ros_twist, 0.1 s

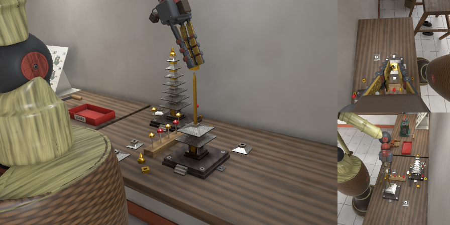R 493 -97 332, 0 -40 -92, -100 1 0, 21. Base. Camera -257 -604 514, 73 59 -35, 61 -79 -5

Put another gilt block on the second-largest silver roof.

twist: {linear: {x: 0.001, y: -0.002, z: -0.063}, angular: {x: 0.00, y: 0.00, z: 0.00}}
gripper: {position: 0.000}
cmd_vel: {linear: {x: 0.000, y: 0.000}, angular: {z: 0.00}}
